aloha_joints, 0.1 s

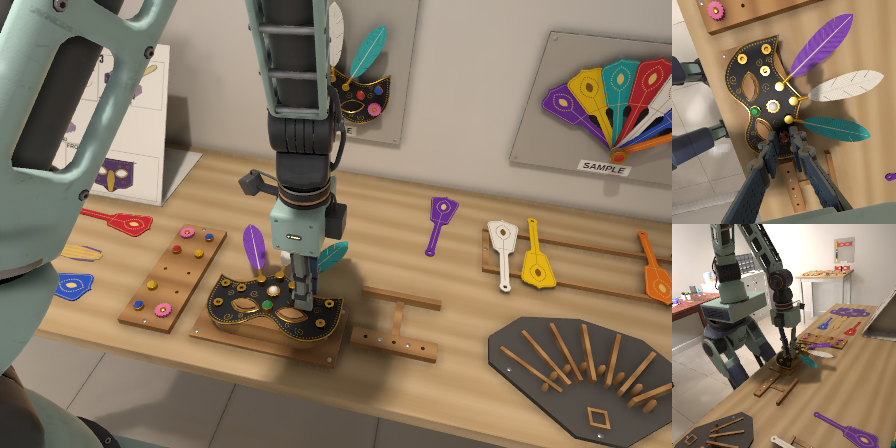R joints 34 35 21 124 -28 26 -80, 406 -109 71, 0 0 -100, 100 -2 0, 20. Torso joints 362. Camera -31 -232 615, 73 14 -67, 21 -98 3
[0.595, 0.606, 0.359, 2.167, -0.484, 0.446, -1.402, 0.15, 0.362]

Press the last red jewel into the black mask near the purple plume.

[0.594, 0.567, 0.391, 2.169, -0.455, 0.485, -1.400, 0.17, 0.362]
